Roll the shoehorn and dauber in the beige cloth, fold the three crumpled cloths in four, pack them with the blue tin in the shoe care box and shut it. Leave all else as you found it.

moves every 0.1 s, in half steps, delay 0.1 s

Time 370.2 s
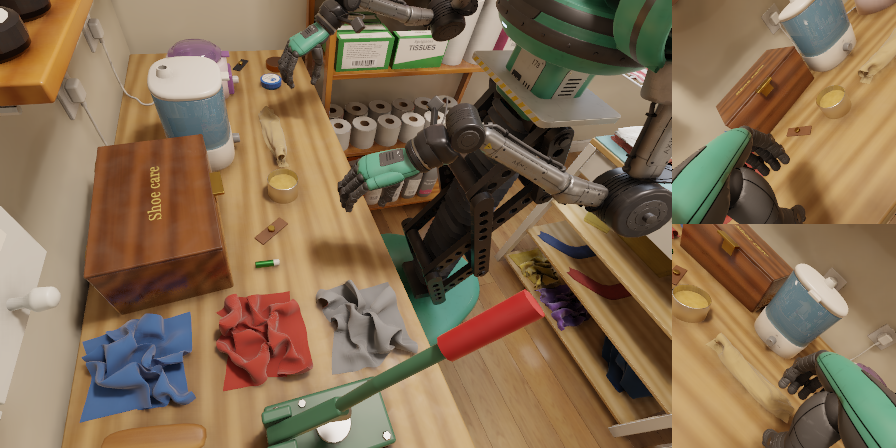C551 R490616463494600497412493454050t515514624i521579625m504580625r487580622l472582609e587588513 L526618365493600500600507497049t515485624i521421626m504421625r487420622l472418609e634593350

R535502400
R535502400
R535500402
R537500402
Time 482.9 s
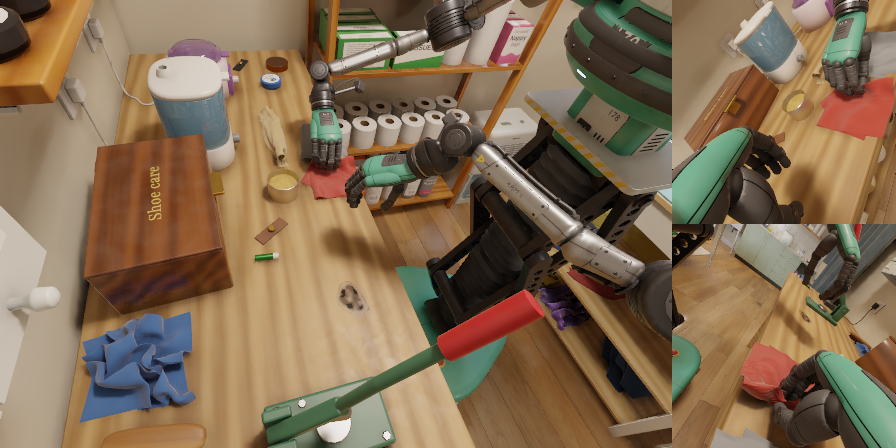C551 R511648424507597477517476404000t517544621i521559624m504559624r487558622l473560609e575576471 L531623370493600497594505467040t515481624i521426625m504426626r487425621l472423609e610580296

R500500498486500497500t501517492i499487495m500494498r500498500l500497500
Rr500498500
Ri499486495
Rm501494498
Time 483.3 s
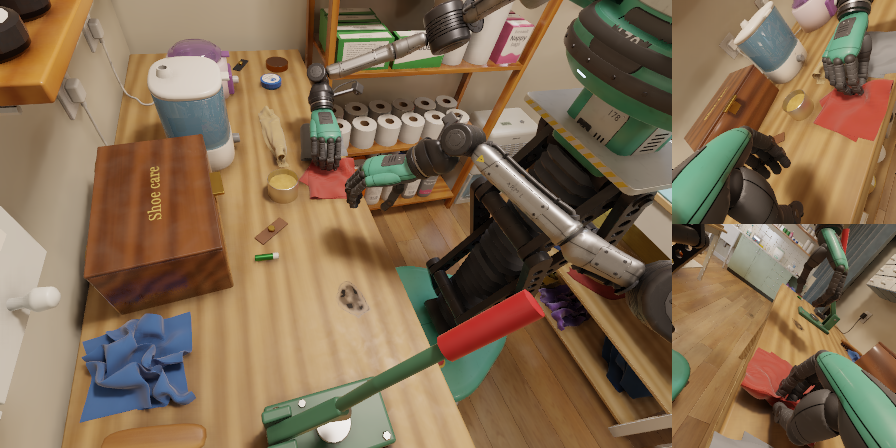C551 R511648423509595470516469406000t516544621i520559625m504558624r487555622l473557609e574577469 L531623370493600497594505467040t515481624i521426625m504426626r487425621l472423609e610580296

Rt502517492r500499500
Rl500499500
Rt502518492i500486495
hold
Ri500485495m500493498r500499500
Rm500493497l500499500
Rt501519491
Ri498484494m501493497r500499500
Rr500499500l500499500
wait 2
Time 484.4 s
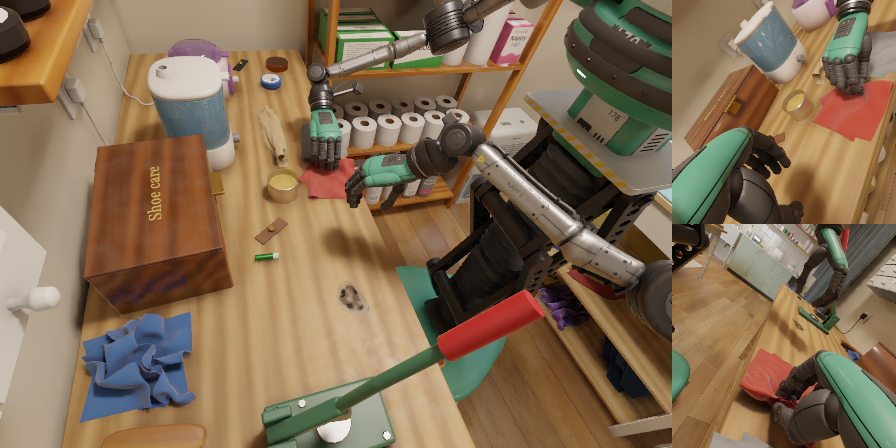C551 R511648423509595470516469406000t517544622i520559625m505557625r487553622l473555609e574577469 L531623370493600497594505467040t515481624i521426625m504426626r487425621l472423609e610580296

Rt502520491m500493497r500499500
R500500502
Rm500492497
Rl500499500
hold
R500496498t502520490
R502488498502500500500
R504478496506500501500
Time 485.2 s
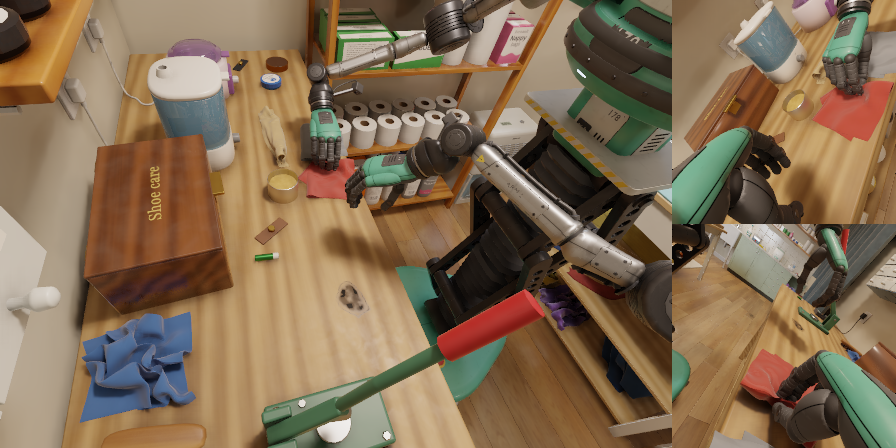C551 R511648423509595470516469406000t516544622i520559626m504557625r487552622l473554609e574576470 L531623370493600497594505467040t515481624i521426625m504426626r487425621l472423609e610580296

R505470491510500503500
R507462485514502503500
R510456483514506503500e518480540
R512450481514512503500
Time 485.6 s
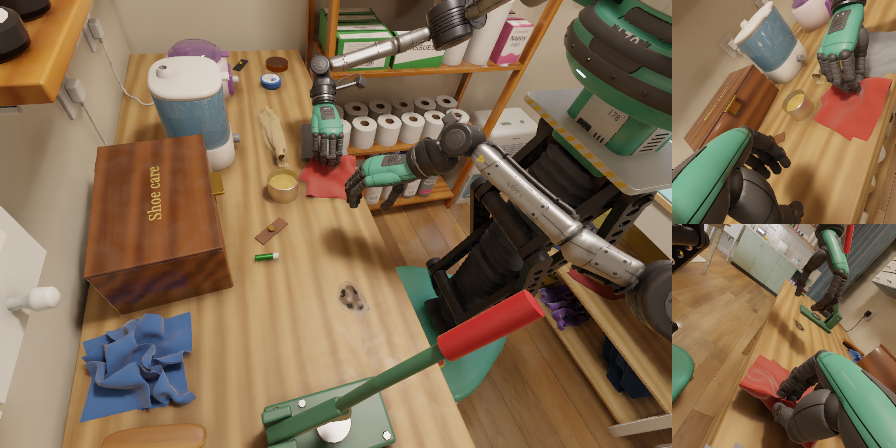C551 R512642422507597478516477404000t516544622i520559626m504557625r487552622l473554609e578574476 L531623370494600497594505467040t515481624i521426625m504426626r487425621l472423609e610580296

R518444478514516501500
R520436478514522501500
R522432478514526501500
R526430479514530501500
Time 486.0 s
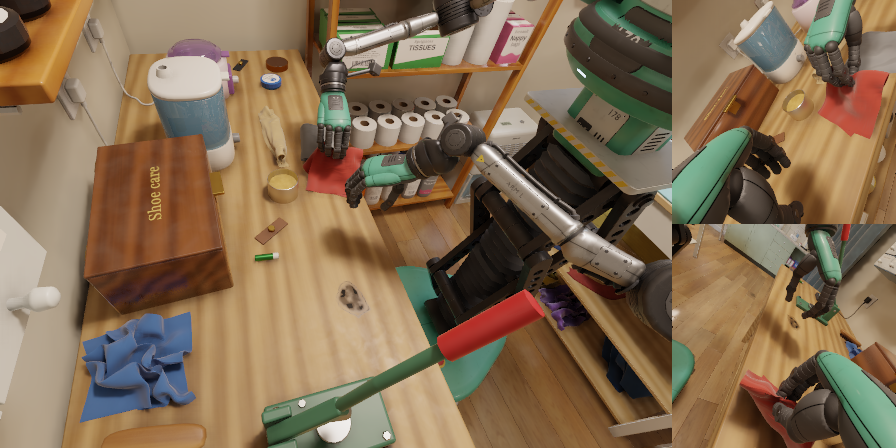C551 R516630418504599487504487401000t516544622i520559626m504557625r487552622l473554609e582568486 L531623370494600497594505467040t515481624i521426625m504426626r487425621l472423609e610580296

R528430481514534499500
R529434487514536499500
R529442493512536497500
R526458496508528497500
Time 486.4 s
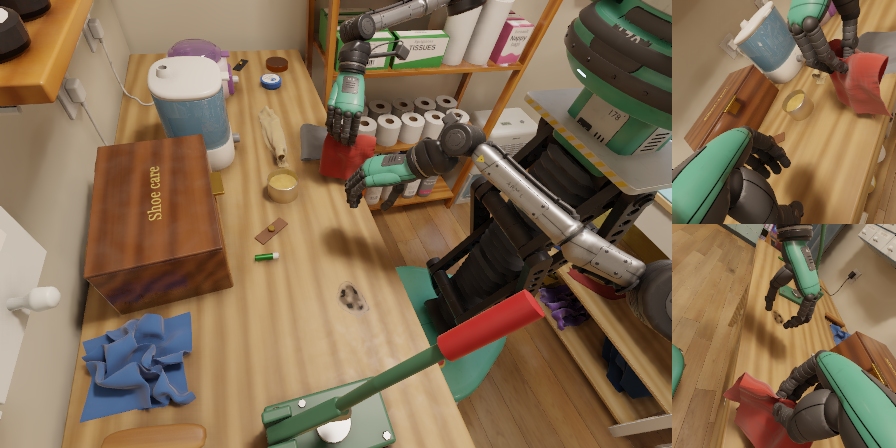C551 R521617415502600497481497402000t516544622i520559626m504557625r487552622l473554609e586559495 L531623370494600497594505467040t515481624i521426625m504426626r487425621l472423609e610580296

hold
R504494498
hold
hold
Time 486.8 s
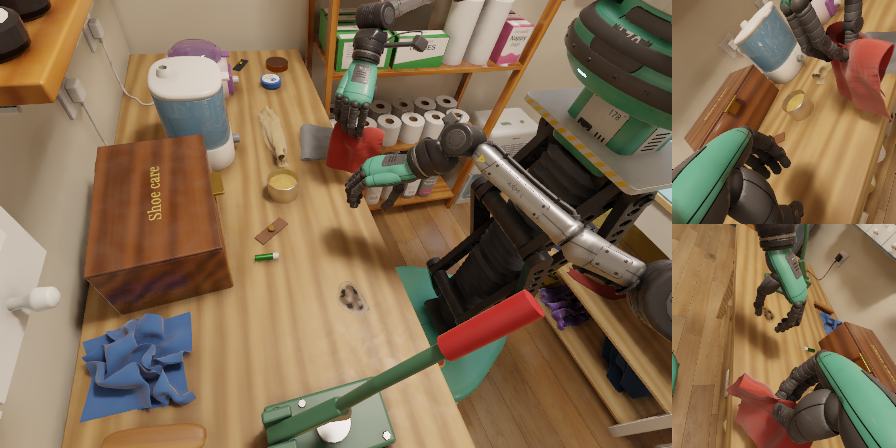C551 R524613415503600499472500404000t516544622i520559626m504557625r487552622l473554609e586556497 L531623370493600497594505467040t515481624i521426625m504426626r487425621l472423609e610580296

hold
hold
hold
hold
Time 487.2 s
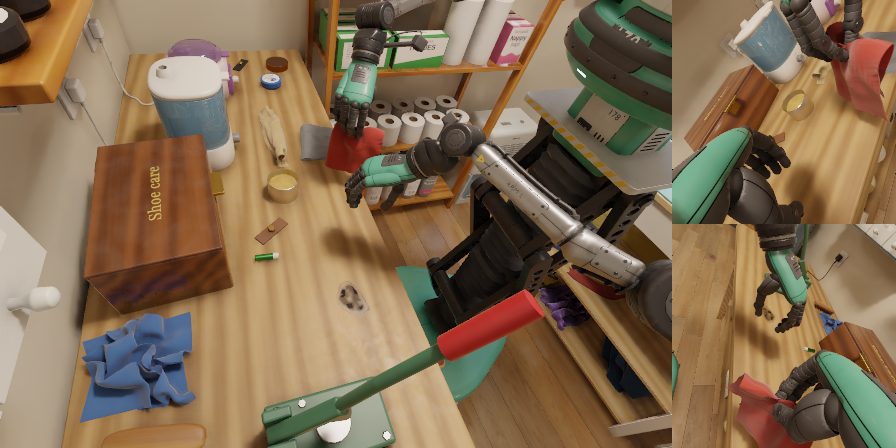C551 R524613415504600499472500404000t516544622i520559626m504557625r487552622l473554609e586556497 L531623370493600497594505467040t515481624i521426625m504426626r487425621l472423609e610580296

hold
hold
hold
hold
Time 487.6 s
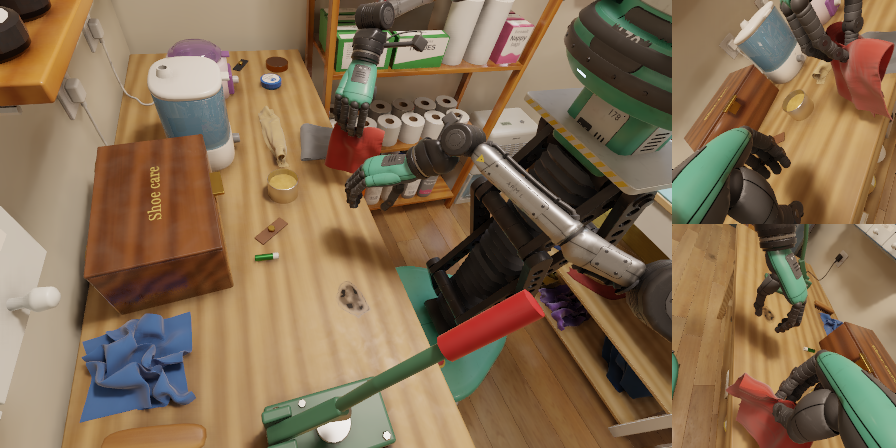C551 R524613415504600499472500404000t516544622i520559626m504557625r487552622l473554609e586556497 L531623370494600497594505467040t515481624i521426625m504426626r487425621l472423609e610580296

hold
hold
hold
hold
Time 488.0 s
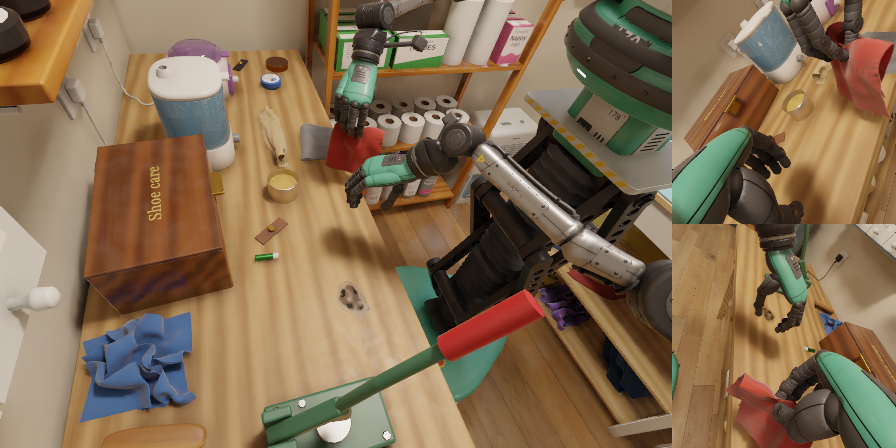C551 R524613415504600499472500404000t516544622i520559626m504557625r487552622l473554609e586556497 L531623370493600497594505467040t515481624i521426625m504426626r487425621l472423609e610580296

hold
hold
R506500501500512500500 L499498494
R512500503500524500500 L499498488500500502500
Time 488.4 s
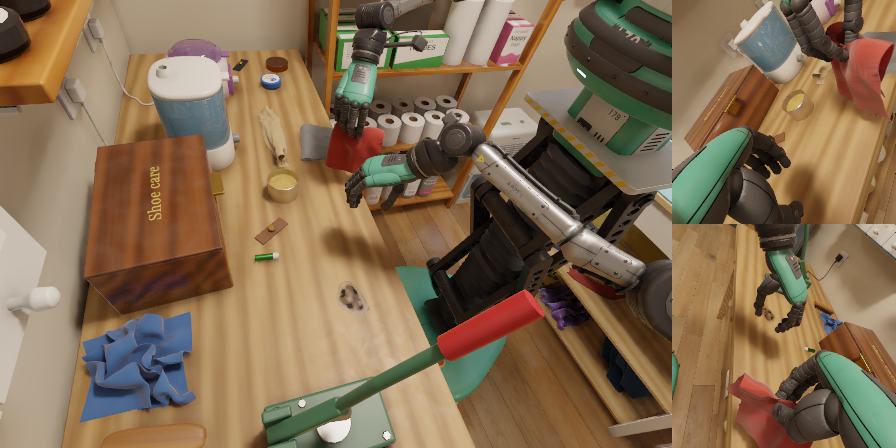C551 R524613415504600499472500404000t516544622i520559626m504557625r487552622l473554609e587556497 L531623370494600497594505467040t515481624i521426625m504426626r487425621l472423609e610580296

R518498502500530500500 L498496484
R518498500500530502500 L501496486500500504500
R518498500500530502500 L501496486
R516500502500530500500 L501498486502500502500
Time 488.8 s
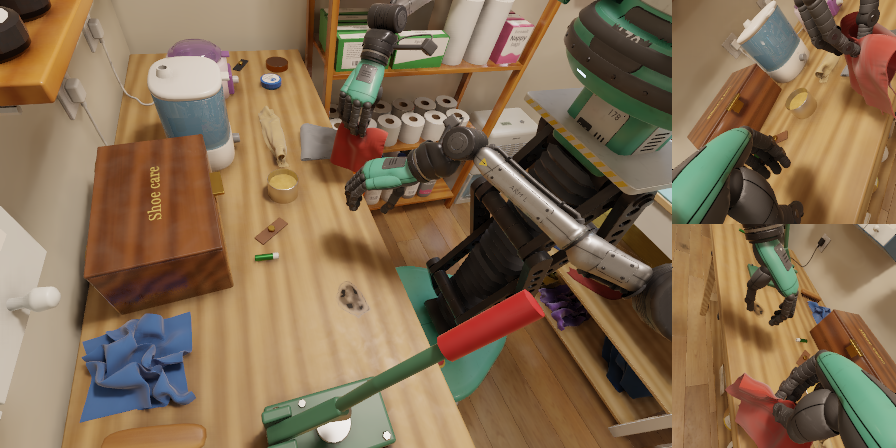C551 R527613415503600498453500412000t516544622i520559626m504557625r487552622l473554609e590550501 L530623367492600497594507467040t515481624i521426625m504426626r487425621l472423609e612579294

R516502500502532498500e509482511 L498498484502500502500
R514504499502534498500 L498498484
R514504499504534498500 L499498486500500502500
R512504501502534498500 L501496486500500502500
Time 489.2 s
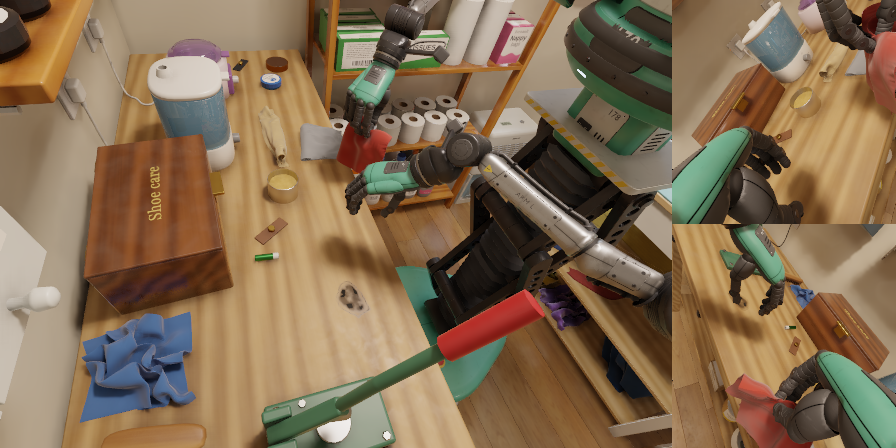C551 R530613415504600498435501424000t516544622i520559626m504557625r487552622l473554609e592548502 L530622364491600498594508467040t515481624i521426625m504426626r487425621l472423609e613579291

R514506501502534498500 L501496486500500504500
R514506501502532498500 L500496484
R512508501504530498500 L498498484500500502500
R510512499504528498500 L498498484502500502500
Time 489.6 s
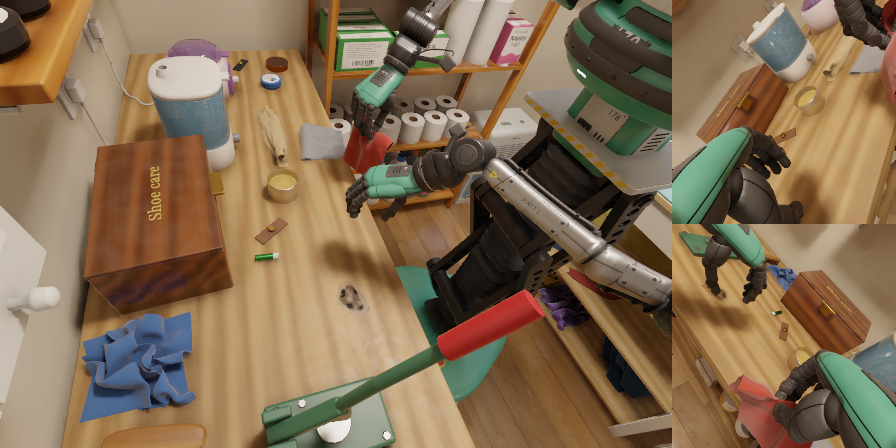C551 R533615415505600499419503441000t515544622i520559626m504557625r487552622l473554609e596553501 L530622361489599498594510467040t515481624i521426625m504426626r487425621l472423609e615578289

R510514499502528498500 L499498486
R510514501502528498500 L501498486500500502500
R510514501502526498500 L501496486500500504500
R510518501502526496500 L501496486
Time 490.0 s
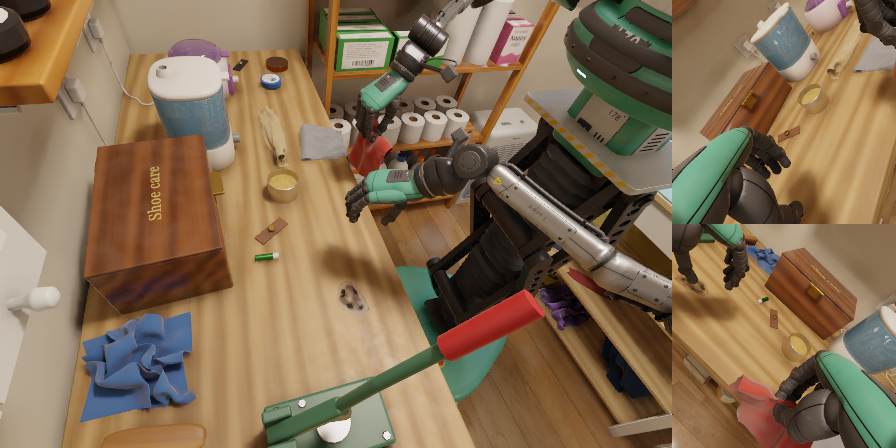C551 R535617416507600499409505458000t515544622i520559626m504557625r487552622l473554609e600561498 L530621358487599499594512467040t515481624i521426625m504426626r487425621l472423609e617577287

R508538501503524494500 L499496486
R506556499503520492500 L499498486500500502500
R502544500 L499498490
R500518500502504498500
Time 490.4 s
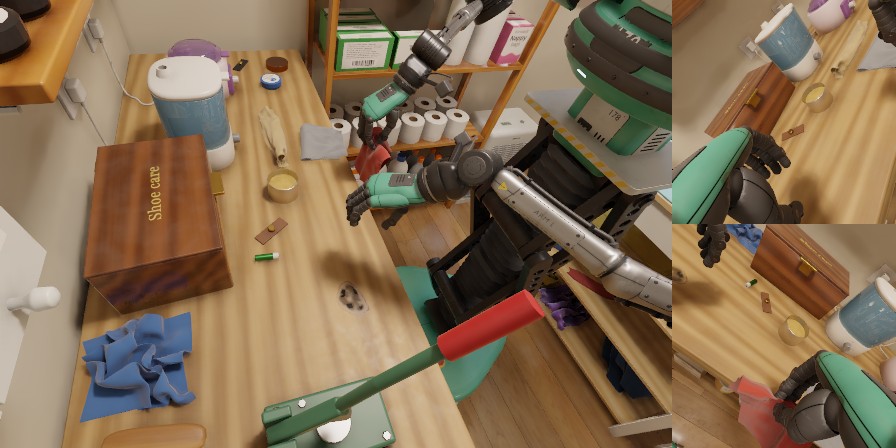C551 R537626416511599499405510472000t515544622i520559626m504557625r487552622l473554609e602568494 L530621356485599499593514467040t515481624i521426625m504426626r487425621l472423609e618576285

hold
hold
hold
hold
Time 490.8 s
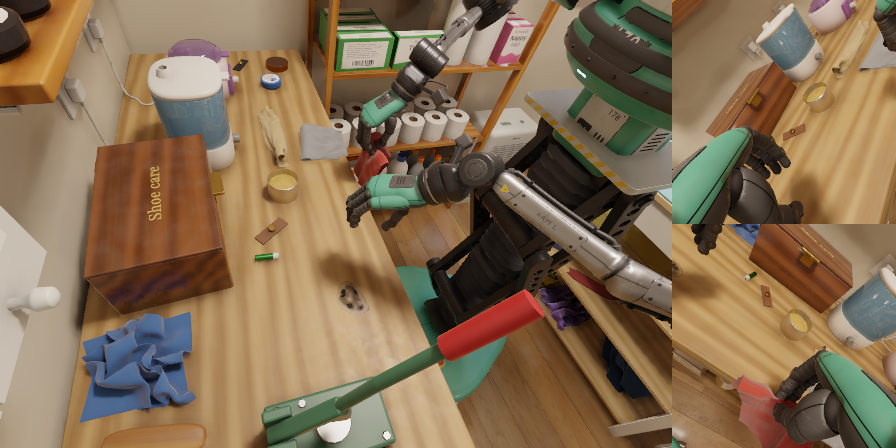C551 R537627416511599500404511473000t515544622i520559626m504557625r487552622l473554609e602569493 L530621356485599499593514467040t515481624i521426625m504426626r487425621l472423609e618576285

hold
hold
hold
hold
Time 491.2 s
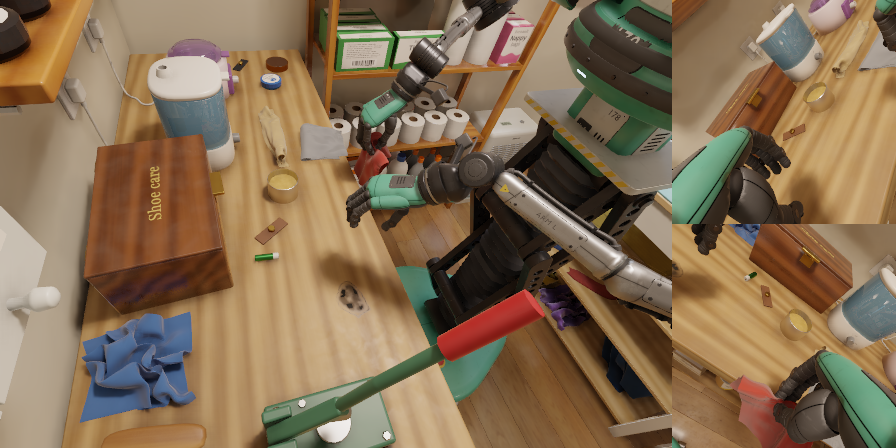C551 R537627416511599500404511473000t515544622i520559626m504557625r487552622l473554609e602569493 L530621355485599499593514467040t515481624i521426625m504426626r487425621l472423609e618576285

hold
hold
hold
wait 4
R498522498
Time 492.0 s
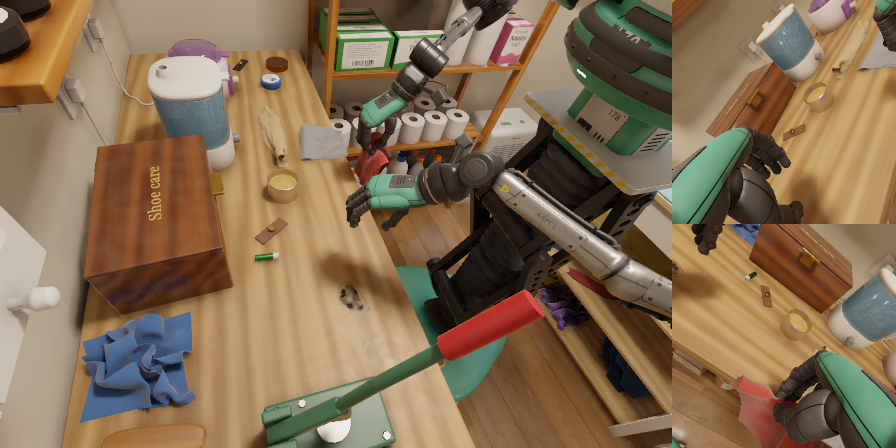C551 R537627416511599500404511473000t515544622i520559626m504557625r487552622l473554609e602569493 L530621356485599499593514467040t515481624i521426625m504426626r487425621l472423609e618576285

R492546497
R479556494
R467550491
R452540486
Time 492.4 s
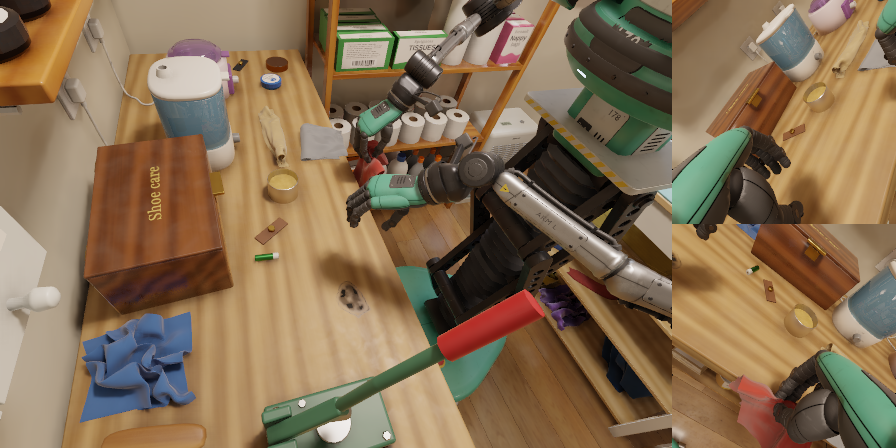C551 R534635415511599500404511473000t515544622i520559626m504557625r487552622l473554609e602574489 L530621356485599499593514467040t515481624i521426625m504426626r487425621l472423609e618576285

R444532483
R438524482498500504500
R436520480497500508500
R438516482497500510500
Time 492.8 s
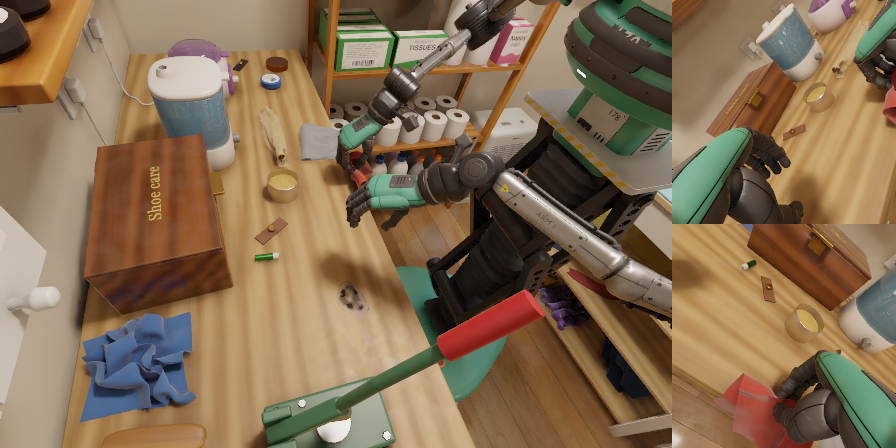C551 R523641412510599499404510473000t515544622i520559626m504557625r487552622l473554609e596579481 L530621355485599499593514467040t515481624i521426625m504426626r487425621l472423609e618576285

R444514483497500512500
R451512487497500512500
R455512488495500515500
R459510490496500516500
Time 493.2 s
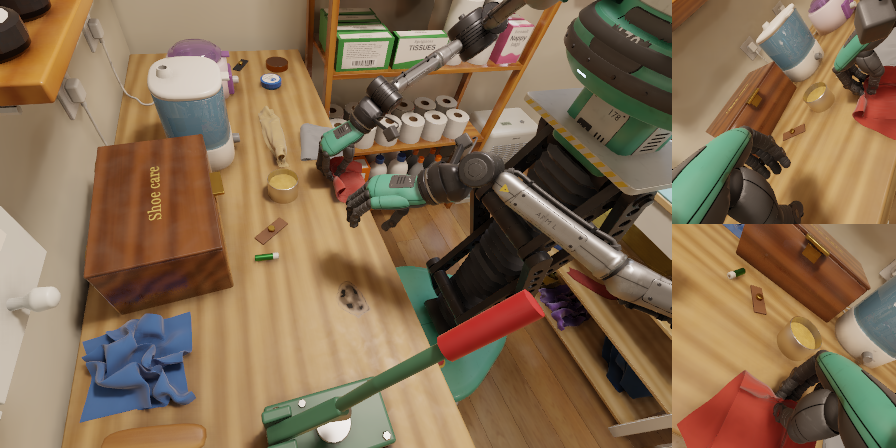C551 R511644408503600497404502473000t515544622i520559626m504557625r487552622l473554609e593583475 L530621356485599499593514467040t515481624i521426625m504426626r487425621l472423609e618576285

R469510491495500515500
R481504494
R494502497498502504500
hold
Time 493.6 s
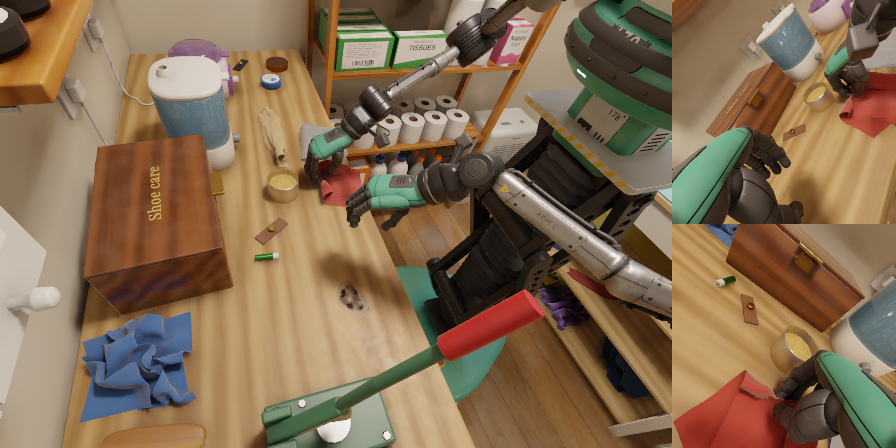C551 R505646407495600494404494473000t515544622i520559626m504558625r487552622l473554609e593584473 L530621356485599499593514467040t515481624i521426625m504426626r487425621l472423609e618576285

hold
R500498502
hold
Rt503518492i501485495m500493497
R498500498500500502500t501507497i501491497m500497498r500504500l500504500
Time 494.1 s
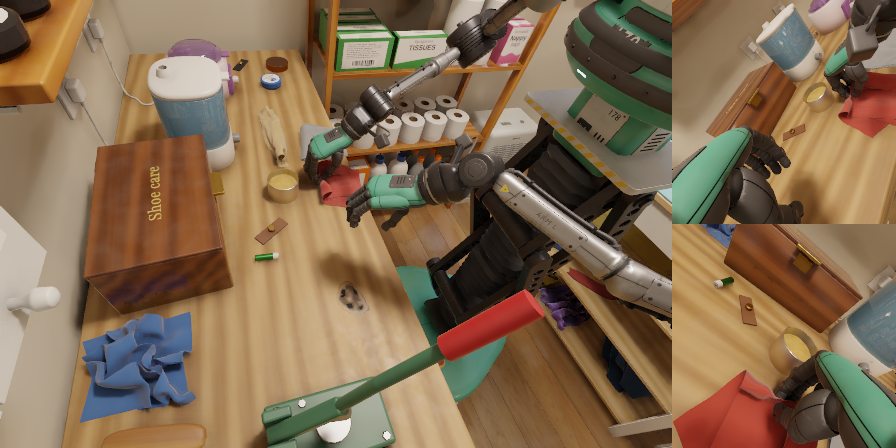C551 R505646407494600494404493473000t515544622i520559626m504558625r487552622l473554609e593584473 L530621356485599499593514467040t515481624i521426625m504426626r487425621l472423609e618576285

R496502498498500504500t500494501i501499499m500501499r500507500l500506500
R496502498499500506500t499490503i500502500m500503500r500508500l500506500
R498502500t499487503i500504500m500505501r500507500l500507500
R498504500t499487502i500507500m500506501r500507500l500508500
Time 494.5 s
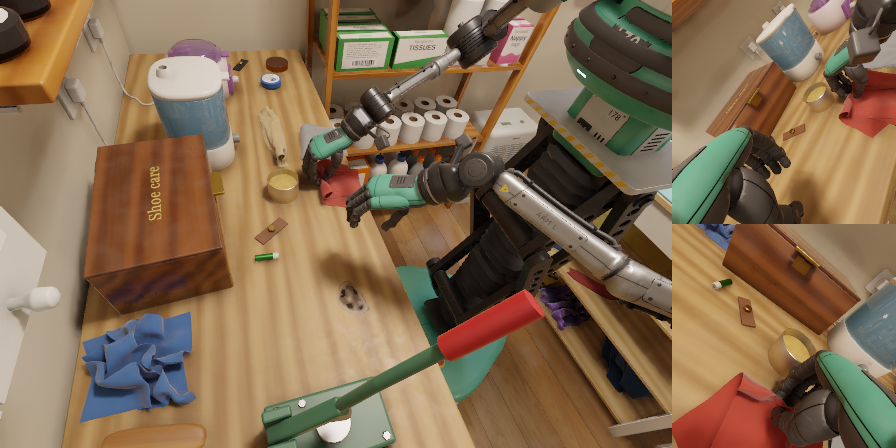C551 R504646406491599494404490473010t515535624i521560626m504560625r487560622l473561609e594585473 L530621355485599499593514467040t515481624i521426625m504426626r487425621l472423609e618576285

R498504500t500494500i500504500
R498504498
R504504500i500501500m500502500l500502500
R510504501r500501500
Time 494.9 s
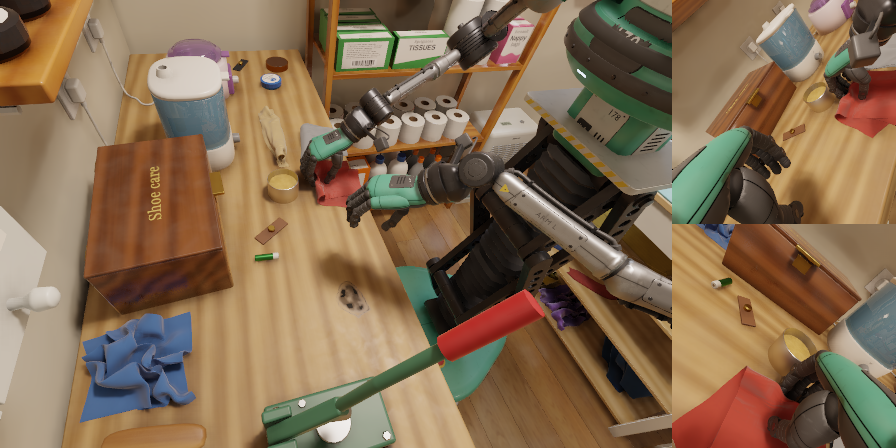C551 R504647406491599494404490473020t515529624i521564625m504564626r487565622l473567609e594585472 L530621356485599499593514467040t515481624i521426625m504426626r487425621l472423609e618576285

R516502504t500498500i500502500m500502500r500502500l500502500
R519502506
R515500505t500495500i500502500m500502499r500502500l500502500 L497502510502498498500t500499500i500501500m500501500r500501500l500501500
R508496501 L491506529504496496500
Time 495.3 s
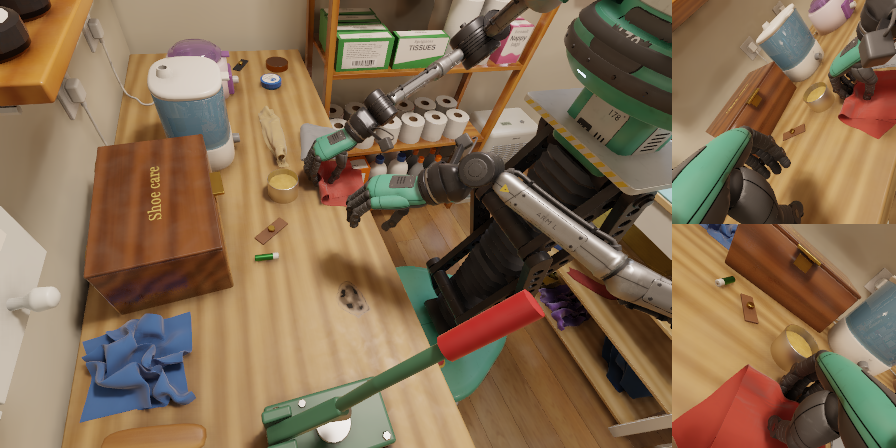C551 R507648407491599494404490473023t515528624i521566625m504567625r487567622l473569609e596585474 L530621356486599500594513468040t515481624i521426625m504426626r487425621l472424609e618577286

R500484502t500493501i500503500m500503500r500503500l500503500 L484508544506496495500e471512533
R494466503 L482510548506496495500
R493450515498492500500t500495500i500506500m500506500r500506500l500506500 L482510548504496496500
R497446532498480496500r500504500e474444563 L485510550505494493500
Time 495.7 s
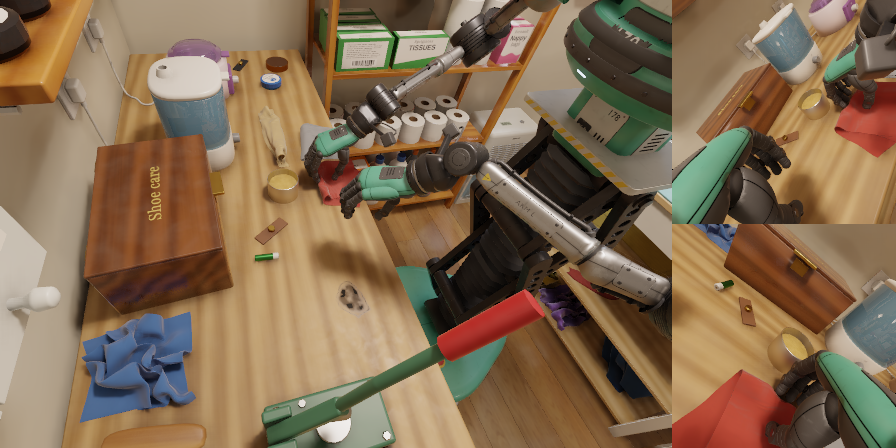C551 R507642408491599493405490472033t515522625i521570625m504570625r487571622l473573609e595583477 L526623365489599503595511471038t515480624i521427625m504427625r487426621l472424609e613579293

R499448550497468494500m500503500 L483510550505494493500
R499450556497464492500 L482510548506494495500
R499460550497464492500 L482510548506496495500
R494476541497466492500 L482510548506496495500
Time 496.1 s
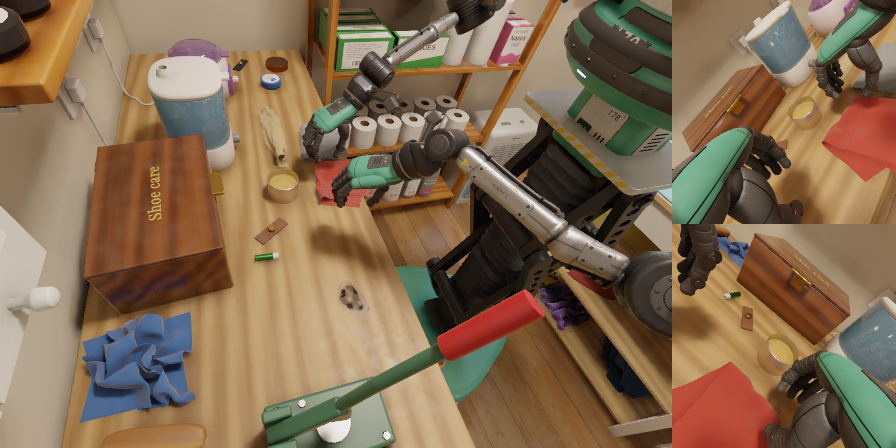C551 R507632418497600491413493451038t515520624i521573625m504573625r487573622l473576609e589566491 L523625375493600506596508475038t515480624i521427625m504427625r487426621l472424609e608582302

R491490533497468494500 L482508548505494493500
R489494531495470494500 L484510548505494493500
R492494525498476496500 L488508537
R495494515498488498500 L494504521502498500500
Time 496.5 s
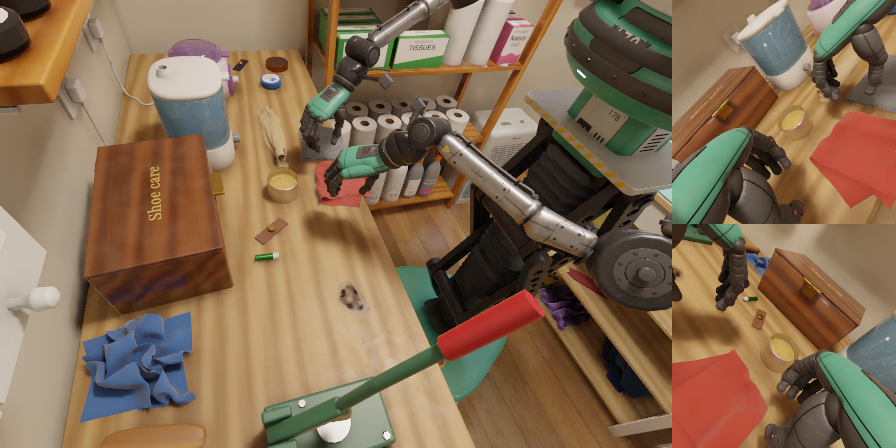C551 R505631424502599489424495435038t515520624i521573625m504573625r487573622l473576609e584557495 L520627384497600509597505478038t515480624i521427625m504427625r487426621l472424609e603582311

hold
hold
hold
hold
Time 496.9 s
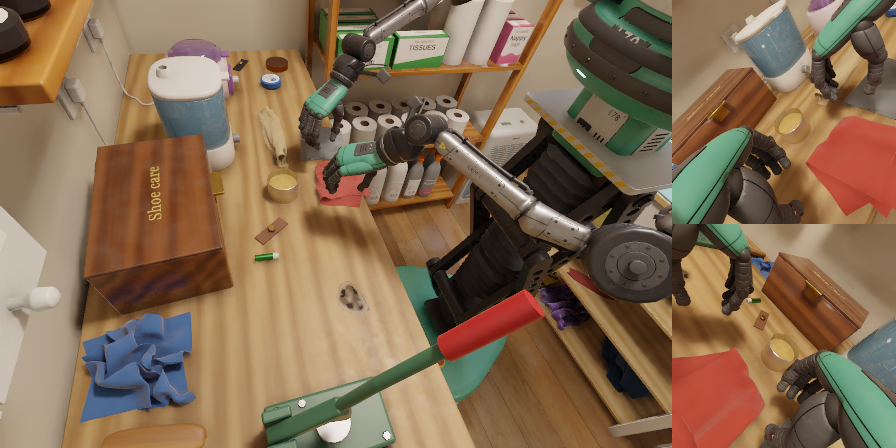C551 R505630424503599489425494434038t515520624i521573625m504573625r487573622l473576609e584557495 L520627385497599510598505479038t515480624i521427625m504427625r487426621l472424609e603583312

hold
R502490520500502500500t500497500i500503500m500503500r500503500l500503500 L501504508498512500500t500505500i500494500m500494500r500494500l500494500
R504480538500504500500 L504510518496524500500t500506500
R505474552500504500500 L504512522494532501500
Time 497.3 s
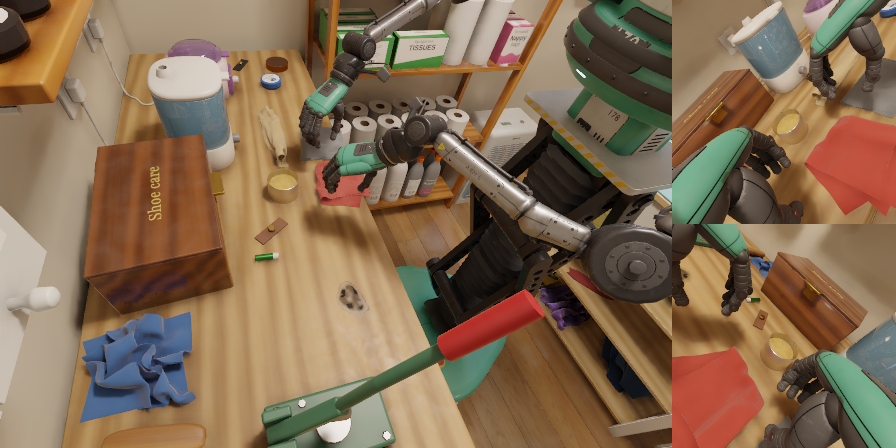C551 R506628428503599489424494435042t515518624i521576625m504575625r487576622l473578609e585554497 L520628387497600508596505471046t515483624i521423625m504423626r487422621l472420609e602582311

R507476550500504498500 L504512524496532500500e480484496
R505474552500506500500 L504510522496532502500
R507474550500506500500 L504512522496532502500
R507474550500504500500 L504512522496532502500
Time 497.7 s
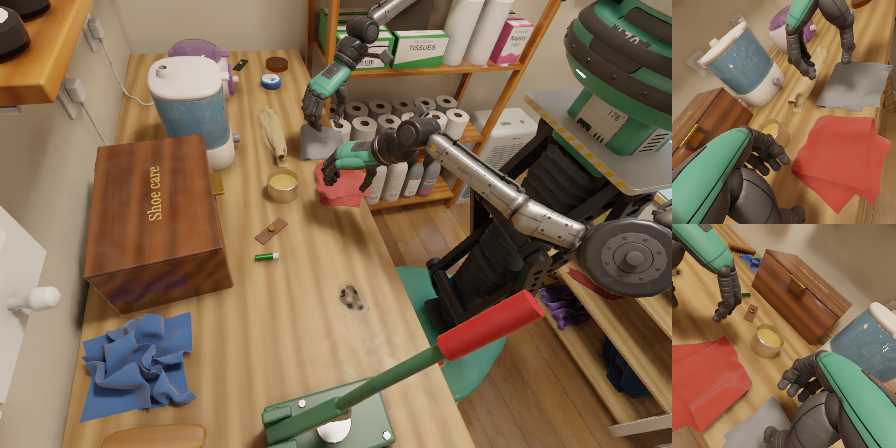C551 R507623438502599488422494437044t515517624i521576625m504576625r487576622l473579609e587542502 L521631391498600506587505450050t515486624i521421625m504421626r487420621l472418609e599579311

R507476548500504500500 L504510522496532500500
R503486532 L504512524494532501500
L504512526496532500500
R500500502500500498500 L503518530496532500500
